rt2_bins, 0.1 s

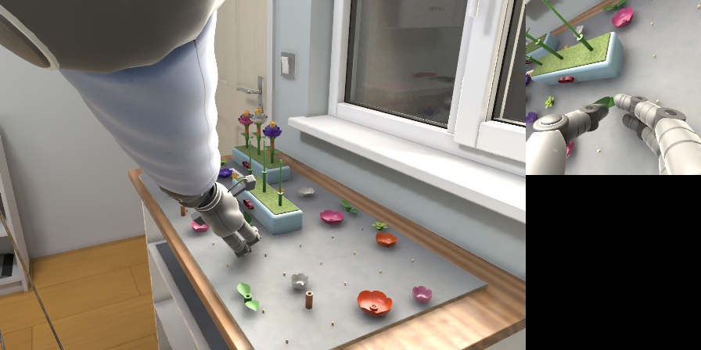R 596 -233 52, 58 42 -70, 2 -87 -50, 13, tips 0 -18 177, 15 9 176, -15 25 178. Base. Camera 262 -943 469, 44 83 -35, 88 -47 0

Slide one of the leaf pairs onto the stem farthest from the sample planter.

0 128 128 128 128 128 128 255 128 128 128 128 128 128 128 128 128 128 128 128
